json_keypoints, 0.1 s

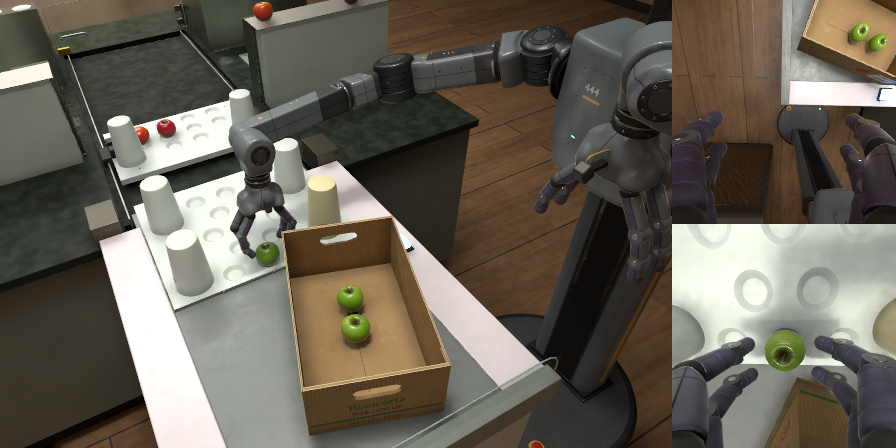R 749 -403 59, 7 8 -99, -100 0 -7, 75, tips 22 -46 176, 22 48 176, -22 47 176, -22 -46 176. L 420 225 423, 0 0 -100, 0 -100 0, 151, tips 22 88 176, 22 -88 176, -22 -88 176, -22 88 176. Camera 1027 564 958, -34 -68 -65, -88 48 -4
{"right": {"points": [740.8, -412.6, 178.2, 796.2, -402.9, 62.1, 701.6, -403.1, 55.7], "thumb": [22.1, -45.7, 176.0], "index": [22.1, 48.3, 176.2], "middle": [-22.1, 46.8, 175.9], "ring": [-22.1, -45.7, 175.6]}, "left": {"points": [420.0, 225.4, 543.4, 420.0, 139.8, 423.4, 420.0, 311.1, 423.5], "thumb": [22.1, 87.6, 175.9], "index": [22.1, -87.7, 175.9], "middle": [-22.1, -87.7, 175.9], "ring": [-22.1, 87.7, 175.9]}}

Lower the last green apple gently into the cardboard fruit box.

{"right": {"points": [742.2, -409.9, 155.0, 787.4, -400.3, 38.3, 714.2, -400.4, 33.0], "thumb": [22.1, -34.7, 176.0], "index": [22.1, 36.3, 176.2], "middle": [-22.1, 34.8, 175.9], "ring": [-22.1, -33.7, 175.6]}}
